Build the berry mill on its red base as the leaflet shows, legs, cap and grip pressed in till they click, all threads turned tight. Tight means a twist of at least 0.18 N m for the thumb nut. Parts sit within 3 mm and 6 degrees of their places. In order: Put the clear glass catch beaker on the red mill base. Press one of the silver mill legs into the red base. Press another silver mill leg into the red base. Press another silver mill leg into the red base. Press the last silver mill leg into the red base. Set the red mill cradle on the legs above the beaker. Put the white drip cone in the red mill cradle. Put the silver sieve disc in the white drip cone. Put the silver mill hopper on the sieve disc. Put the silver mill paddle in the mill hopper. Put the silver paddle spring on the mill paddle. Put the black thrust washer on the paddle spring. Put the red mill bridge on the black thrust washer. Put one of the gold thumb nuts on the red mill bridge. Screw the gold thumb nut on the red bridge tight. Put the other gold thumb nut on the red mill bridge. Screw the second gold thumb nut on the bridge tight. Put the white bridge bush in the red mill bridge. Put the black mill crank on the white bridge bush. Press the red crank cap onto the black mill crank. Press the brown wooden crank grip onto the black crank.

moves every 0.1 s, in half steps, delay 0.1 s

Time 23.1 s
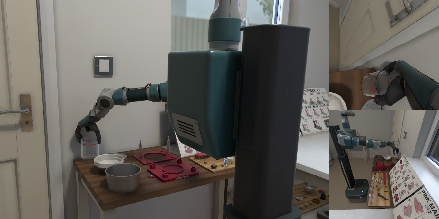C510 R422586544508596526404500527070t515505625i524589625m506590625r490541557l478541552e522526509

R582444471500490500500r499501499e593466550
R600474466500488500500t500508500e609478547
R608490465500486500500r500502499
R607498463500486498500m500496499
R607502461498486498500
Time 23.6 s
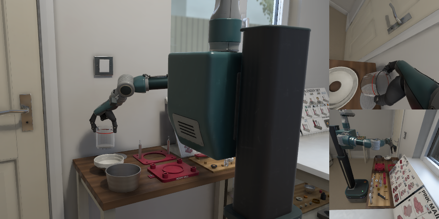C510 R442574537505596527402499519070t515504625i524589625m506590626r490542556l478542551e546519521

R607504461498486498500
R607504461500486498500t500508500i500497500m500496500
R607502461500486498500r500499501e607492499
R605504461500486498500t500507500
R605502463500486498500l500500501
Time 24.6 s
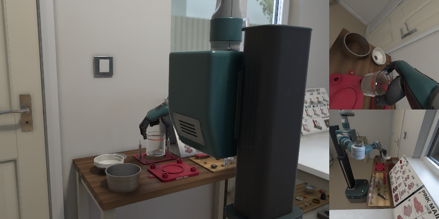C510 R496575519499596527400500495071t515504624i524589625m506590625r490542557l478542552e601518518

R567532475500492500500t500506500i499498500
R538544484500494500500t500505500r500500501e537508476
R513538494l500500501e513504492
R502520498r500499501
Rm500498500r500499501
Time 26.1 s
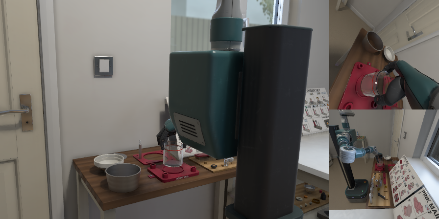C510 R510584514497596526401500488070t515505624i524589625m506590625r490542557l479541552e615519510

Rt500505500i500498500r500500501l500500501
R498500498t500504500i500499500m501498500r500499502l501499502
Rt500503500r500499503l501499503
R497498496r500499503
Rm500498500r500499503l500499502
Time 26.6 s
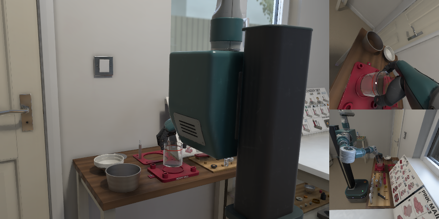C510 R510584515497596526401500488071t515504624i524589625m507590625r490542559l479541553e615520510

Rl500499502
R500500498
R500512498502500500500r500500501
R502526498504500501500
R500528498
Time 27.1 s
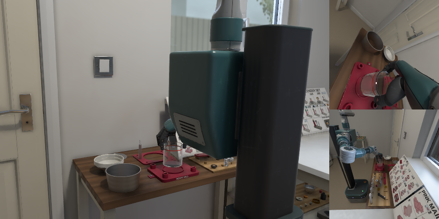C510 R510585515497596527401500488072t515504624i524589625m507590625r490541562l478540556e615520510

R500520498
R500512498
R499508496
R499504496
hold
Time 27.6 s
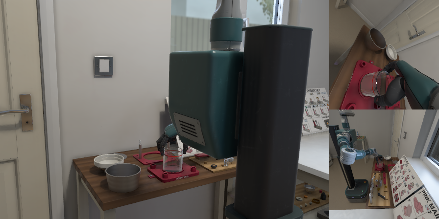C510 R510590515497596528401500488072t515504624i524589625m507590625r490541562l478540556e615522510

hold
Rt500501500i500499500m500499500
Rt501500500i501500500m501500500
Rt500499500i500501500m500501500
R500500498t500498500i500502500m500502500
Rt500498500i499503500m500503500
Rt500497500i500503500m500503500
Rt500494500i500507500m500506500r500500502l500500501
Ri500505500m500504500l500500502
Rt500497500r500500502
Rr500500502l500500502
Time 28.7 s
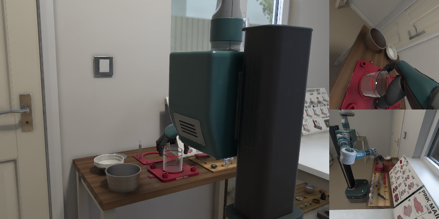C510 R510590515497596528401500488086t515497624i524597625m507597625r490541563l478539557e615522510

hold
Rr500499501
Rr500499501l501500501
hold
R497486496
R497462496
R500456498
R500472498
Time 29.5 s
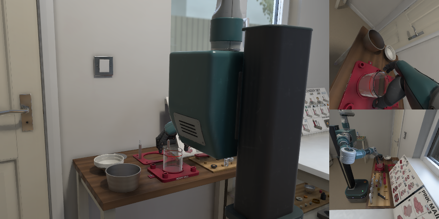C510 R510586515497596528401500488087t515496624i524597625m507597625r490540566l479539560e615521510

hold
hold
hold
R534492509498500498500t500505500i500496500m500497500
R568486522494500499500t500510500i500491500m500492500
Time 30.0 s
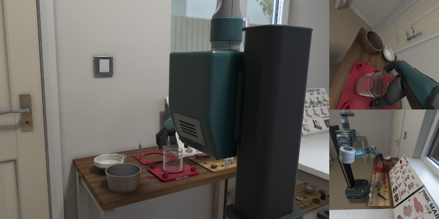C510 R510584515497596528401500488086t515496624i524597625m507597625r490540566l479539560e615520510

R592480532492500499500t500514500i500487500m500488500
R596480533492500499500t500513500i500487500m500488500
R597478535491500497500t500513500i500487500m500488500
R596478533491500497500t500512500i500488500m500488500
R596478533491500497500t500510500i500488500m500488500
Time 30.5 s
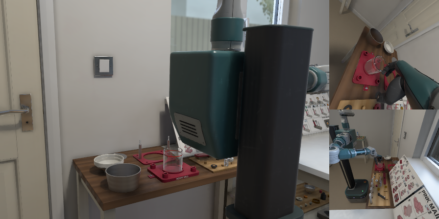C510 R534579523498598521401500488051t515514624i524579625m507581625r490540566l479539560e633516495

R596478533491500497500t500509500i500495500m500489500
R596478533489500498500t500502500i500495500m500495500
R597478535489500498500t500502500i500497500m500496500
R599478535491500497500t500499500i500499500m500499500
R598478533491500497500t500504500i500499500m500497499r500500499l500500499
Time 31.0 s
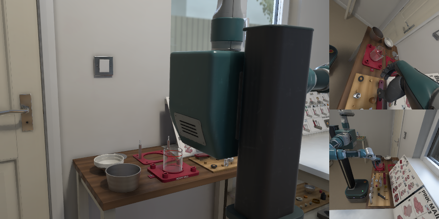C510 R558574532498599513401500488031t515523624i524569625m507569626r490540566l479539560e643514480

R598480533491500497500t500501500i500499500m500499500r500501500l500499500
R596480533489500498500t500503500m500498500r500501500
R596480533489500498500t501508498i499495499m499496499r500500498l500500499
R594480534491502497500t500501500i500500501m500501500r500499500l500501500
R588492531491502497500i500501500m500502500
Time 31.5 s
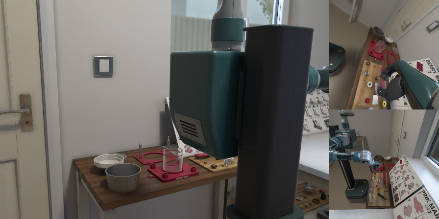C510 R583568541499600504401500488022t515528623i523566625m506565625r490541565l479539559e646513474

R575506527491500497500r500500501l500500501
R547526517
R521536507
R504528497
R499510496
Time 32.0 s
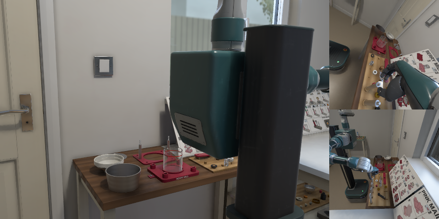C510 R597573546500600500401500489027t515526624i524568625m506568625r490540566l478539560e646513475

hold
hold
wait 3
R498514500
R498530500498500500500
R500538500
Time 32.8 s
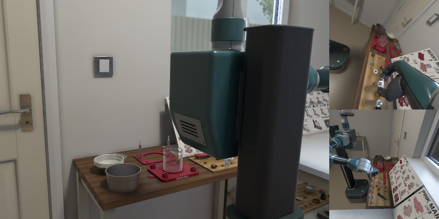C510 R597575546501600500401501489027t515526624i524568625m506568625r490540566l478539560e645513476

R500532498
R500518498
hold
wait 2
Rt500505500i500496500m500495500
hold
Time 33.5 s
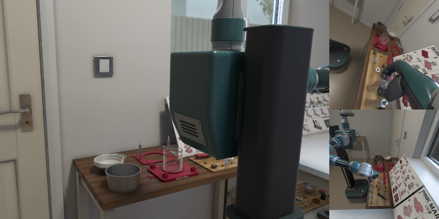C510 R597581546500600499401500489027t515526624i524568625m506568625r490540566l478539560e645513478

Rt500505500i500496500m500495500
Rt500504500i500496500m500495500
Rt500504500i500496500m500495500
Rt500504500i500496500m500495500
Rt500504500i500496500m500495500
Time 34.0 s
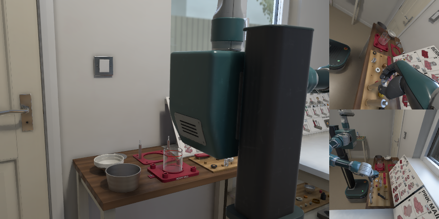C510 R597581546500600499401500489014t515532624i524562625m506560625r490540566l478539560e645513478

Rt500499500i500496500m500499500
Rt500501500i500499500m500499500
Rt500507498i499498499m500497498l501500499
Rt501513496i499497498m499495497r500500497l501500497
hold
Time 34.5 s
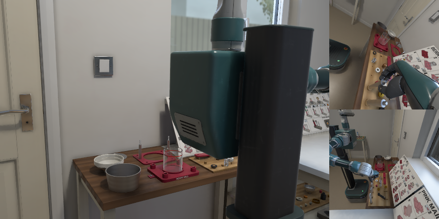C510 R597581546500600499401500489010t515533625i524559625m507558626r490540566l478539560e645513478

Rt501510497i499495499r500500497
Rm500496499r500500497l501500498
Rl501500498
Ri499494498r500500497l501500498
Rr500500497l500500498
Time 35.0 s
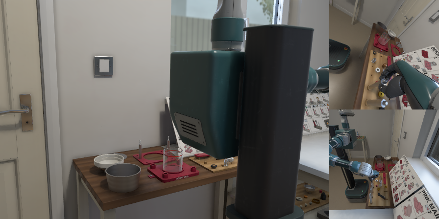C510 R597581546500600499401500489008t516535624i523560626m506557625r490540561l479539556e645513478

hold
R497484496t500509497r500501497l500500498
R497458496
R478440491
R447442482r499501499l500501499
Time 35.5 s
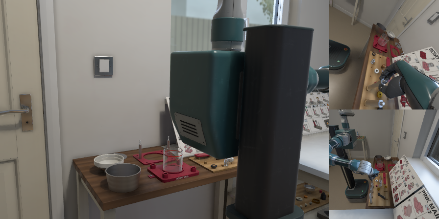C510 R597576546500600499401500489008t515535624i523559625m506556625r491541557l479539553e645513477

R415454475t500511497m500496498
R399466474t500512496i499493498m500495498r499501499
R392476471t501513496r500502499l500501499
R392480471
R392480469t500509497i499495498m500497498l500501499
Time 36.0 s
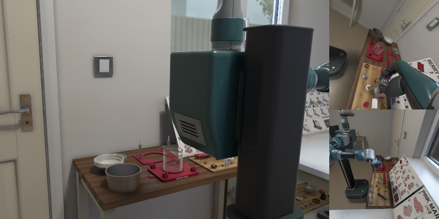C510 R574567540501600499401501489007t515536624i524559626m506556625r490542556l478541551e644513479

R392478469
R392478469
R392478471m500496499
R392478471
R392478471
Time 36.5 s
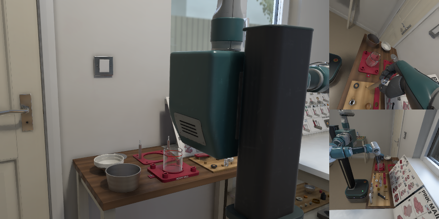C510 R547562533501600499401501489008t515536624i524559625m506557625r490543556l478542551e637514490

R392480469
R390478469502500502500
R392478469t501511497i499493498m500495498
R392478469t501509498i499494498m500496498
R392480469
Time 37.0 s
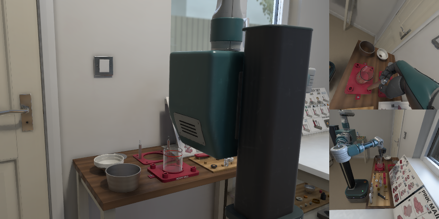C510 R520557526501600500401501489008t515536624i524559625m506557625r490543556l478542551e622516505

R392484471
R396500470t501511496
R403526473500500502500t501512496i498493498m500495498
R424554478t502514495i498493497e439480526
R453576485m499494497
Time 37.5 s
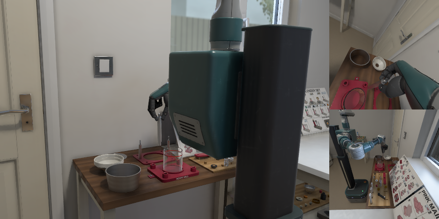C510 R494558520501600500401501489007t515536624i524559625m507557625r490543556l478542551e600517518

R481576493t502513496
R497572494i499492497
R500546498
R500522498t501508497i499494498m500497499
Rt501509497
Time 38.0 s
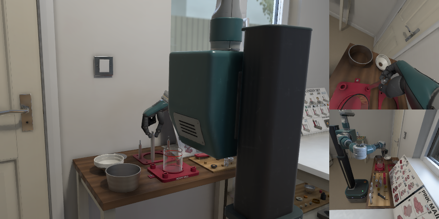C510 R490574519500600500401500489007t515536624i524559625m506556625r490543556l478542551e595519520

Rt500508497
hold
hold
hold
hold
R502504498502500502500
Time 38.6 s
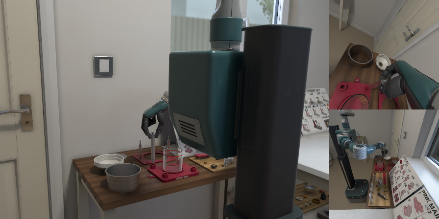C510 R490574519500600500401500489008t515535624i524559625m506556625r490543556l478542551e595519520

R504510499503500504500
hold
hold
R498504498t501511497i499493498m500496498
R498508498t501512496i498492497m500495498
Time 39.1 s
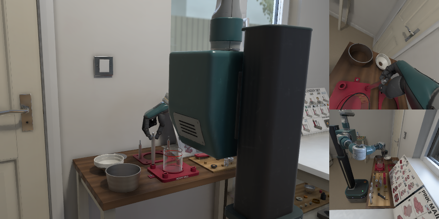C510 R490576519499600501401499489008t515535624i524559625m506556625r490543556l478542551e596520519

R499510496t501513496
R499508496
hold
R500502498
hold
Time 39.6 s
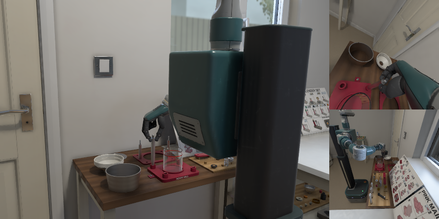C510 R490578519499600501401499489007t515536624i523559625m506556625r490543556l478542551e596521519

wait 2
R499502496t502520493i498488496m500492496
R499506496t503524490i498486495m500490495
R499510496t503525490
R500512498i498485494m500489495
R500514498t502524490
R500514498
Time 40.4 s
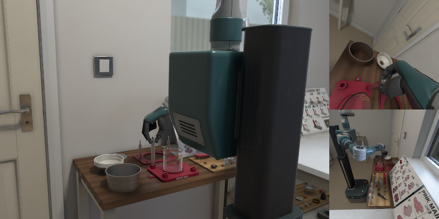C510 R490580519499600501401499489006t515537624i524559625m506556625r490543556l478542551e596522519

R499518496
R501522496e498502500
R501526496
R503526495
Rt503525489i497488496m498488494
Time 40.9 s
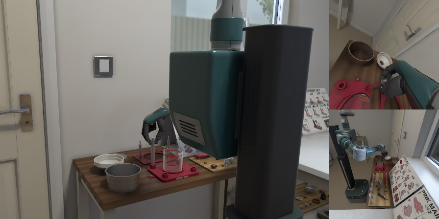C510 R490581519497600502401498489006t515536624i525558625m507556625r490543556l478542551e596522519

hold
hold
hold
R499520496
R499514496
R499506496
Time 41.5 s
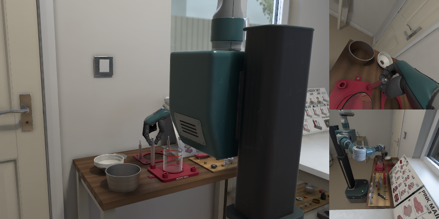C510 R490582519498600502401498489003t515538623i525559625m505552623r490543556l478542551e596522519

R499498496
R499494496
R499492496
hold
hold
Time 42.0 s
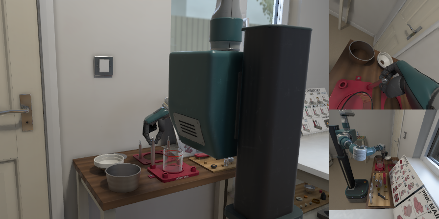C510 R491581519499600501401499489003t515539623i525560626m505552624r490543556l478542551e596522519

Rt501512496i498493498m500496498
Rt500499500i500499500m500501500
Ri500501500
Rt500499500i500501500m500502500
Rt500499500i500502500m500502500
Rt500498500i500503500m500503500
R499498496t500490500i499508499m500513500r500499504l500499503
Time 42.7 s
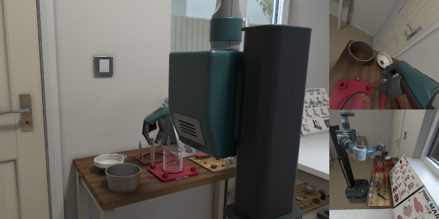C510 R490580519499600501401499489008t515536624i526562626m505554624r490543556l478542551e596522519

Ri498506499m501516500
Ri498503500m501513501r500498507l501498506
Rt500497501i499500500m501504501
Rr500500503l500500503
Rr500500502l500500502
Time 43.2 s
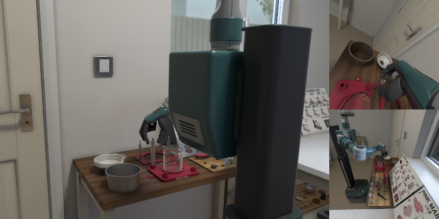C510 R490580519499600501401499489028t515526624i524568626m506570625r490541562l479539556e596521519

Rm500499500r500500502l500500502
R499500496
R502480498r500500502
R504446497r500499501
R525430504
R561444513l501500501
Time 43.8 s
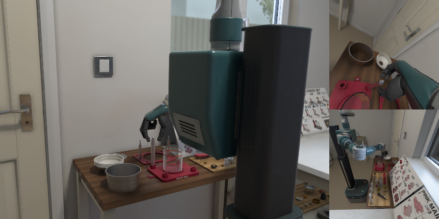C510 R491576519499600501401499489028t515526625i524568626m506568625r490541566l478539559e597520519

R591470524
R604486528e588488456
R606496528
R605496526
R605498526
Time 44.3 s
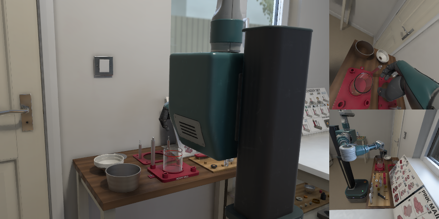C510 R512568525498600501401498489028t515526625i524568626m506568625r490540566l479539560e615516510

R606498528500500498500
R606498530
R606496528
R606498528500500498500e546488446
R606498528
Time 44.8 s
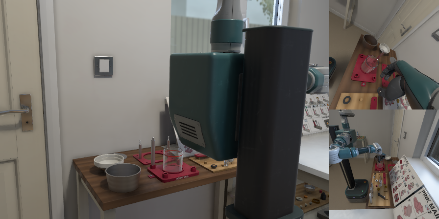C510 R539567533498600501401498489028t515526625i524568626m506568625r490540566l479539560e633516495

R606496528
R606498528500500498500
R606496528
R606498528499500496500
R606496528
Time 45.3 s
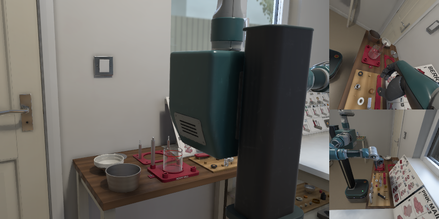C510 R566567540499600500401499489028t515526625i524568626m506568625r490540566l479539560e641513483

R606496528
R606496528
R605498526
R601502524498500498500
R591512522
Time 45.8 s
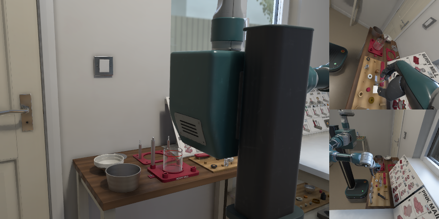C510 R593566548499600500401499489028t515526625i524568626m506568625r490540566l479539560e644512478

R566528518
R536542508
R512538500
R502518498
hold
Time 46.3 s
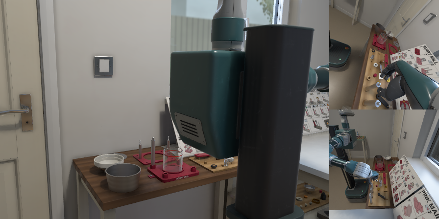C510 R608573552500600499401500489028t515526625i524568626m506568625r490540566l479539560e644513479

hold
hold
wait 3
R499514496
R499530496
R500536498
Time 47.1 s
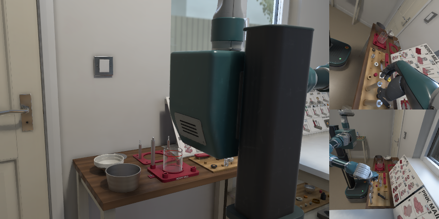C510 R608576552500600499401500489028t515526625i524568626m506568625r490540566l479539560e644513479

R498530498
R497516496
R499506496
hold
hold
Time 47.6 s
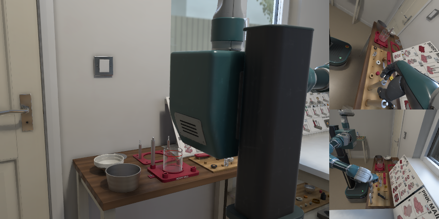C510 R608581552500600499401500489028t515526625i524568626m506568625r490540566l479539560e643513480

hold
hold
hold
R498496498
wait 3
Rt500506500i500494500m500496501
hold
Rt500506500i500494500m500495500
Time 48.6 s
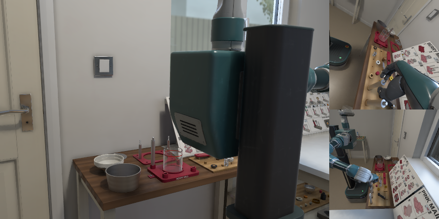C510 R608581552500600499401500489023t515528625i524565626m506567626r490540566l479539560e643513481

Rt500505500i500494500m500494500
Rt500505500i500494500m500494500
Rt500505500i500494500m500495500
Rt500501500i500497500m500494500
Rt500504499i499497499m500498499
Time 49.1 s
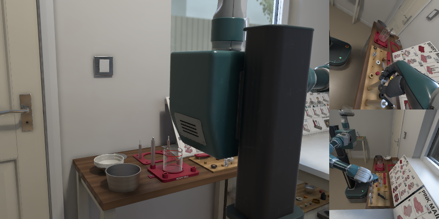C510 R608581552500600499401500489010t515534625i524558626m506559626r490540566l479539560e643513481

Rt501510497i499495498m500496498r500500499l500500499
Rt502516495i498494498m500495497r500500497l500500497
Rt501513496m500496498
Ri499494498r500500497
Rm500495497r500500497l501500498
Rl501501498
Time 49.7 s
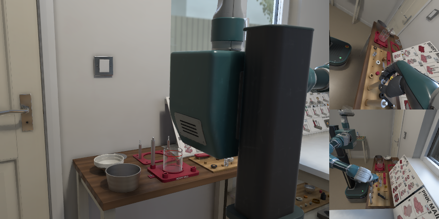C510 R608581552500600499401500489008t515535625i524558626m506558626r490540563l479539557e643513481

Rr500500497l501501498
Rt502511496m499495498r500500497l500500498
R497482496
R497456496r500501497l500500498
R476442492
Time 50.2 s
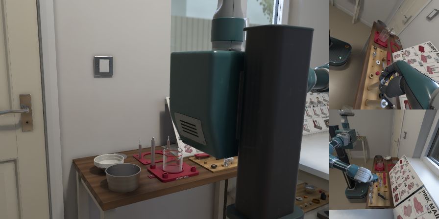C510 R608580552500600499401500489008t515535624i525557626m506558625r491540559l479540554e643513480

R439448485
R405466479t502512496i498493497r499501499l500501499
R389480477t502513496i498492497m500495498l500501499
R387490476t502514496i498491497r499501499
R384494474m500494498r500502499l500501499
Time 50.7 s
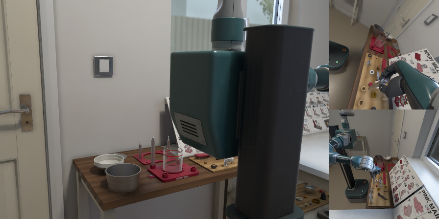C510 R592570549501600499401501489007t515536624i524558626m506558625r490541557l479541552e643512480

R384494474
R384492474t502514495
R385492476
R385492476
R384492474
